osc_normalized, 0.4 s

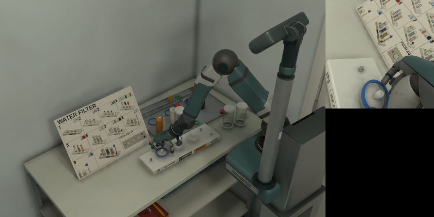R 448 290 55, 0 0 -100, 82 57 0, 32, tips 15 15 110, 15 78 111, 6 44 64. Base. Camera -696 1084 1378, 65 -46 -61, -58 -81 -1

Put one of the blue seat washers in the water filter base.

[0.010, -0.004, -0.012, 0.048, 0.044, -0.096, 0.65, 0.000, 0.000, 0.000, 0.000, 0.000, 0.000, 0.000, 0.000, 0.000, 0.000, 0.000, 0.000]
